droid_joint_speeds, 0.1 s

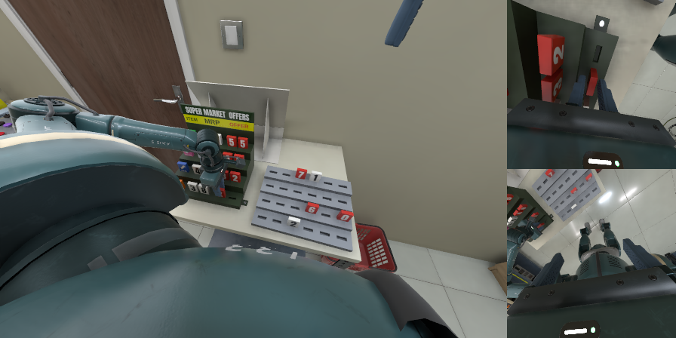R joints 154 13 -101 86 -29 100 -108, 288 -3 539, 0 0 -100, 0 -100 0, 110. L joints 41 85 -68 124 -108 70 -25, 309 361 61, 0 -1 -100, -92 -40 1, 24. Torso joints 490. Base. Head 37 47. Camera 93 48 558, 55 41 -73, 60 -80 0

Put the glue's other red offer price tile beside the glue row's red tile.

[0.00, 0.00, 0.00, 0.00, 0.00, 0.00, 0.00, 0.00, 0.20, 0.04, 0.21, 0.12, 0.26, 0.34, 0.00, 0.78, 0.000, 0.000, 0.000, 0.00, 0.00, 0.00]
